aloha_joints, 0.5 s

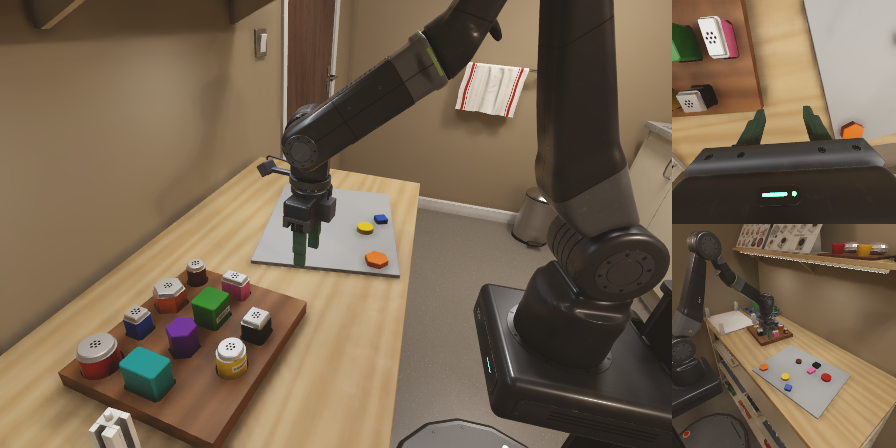R joints -6 36 94 0 50 14, 521 -20 107, 0 0 -100, -15 -99 0, 54. Torso joints 499. Camera 384 537 497, 13 -86 -50, -98 -20 8
[-0.097, 0.620, 1.639, 0.001, 0.881, 0.241, 0.49, 0.499]

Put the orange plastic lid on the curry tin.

[0.117, 0.546, 1.847, -0.003, 0.750, 0.032, 0.59, 0.499]
